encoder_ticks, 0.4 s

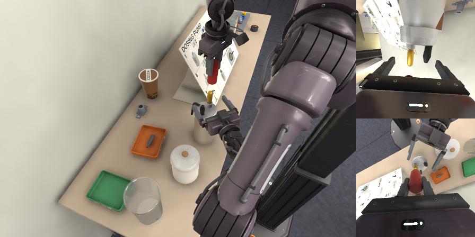R joints 137 1 -120 122 -42 27 -137, 316 25 375, 0 0 -100, 22 97 0, 33. L joints 11 55 -102 114 60 14 28, 302 59 240, 78 -63 -3, 63 78 0, 110. Torso joints 945. Base. Camera 105 589 853, 34 -53 -78, -87 -50 -4
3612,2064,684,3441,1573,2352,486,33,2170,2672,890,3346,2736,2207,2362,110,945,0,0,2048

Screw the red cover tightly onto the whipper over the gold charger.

3611,2064,683,3441,1574,2351,485,23,2126,2581,918,3227,2740,2093,2385,110,945,0,0,2048
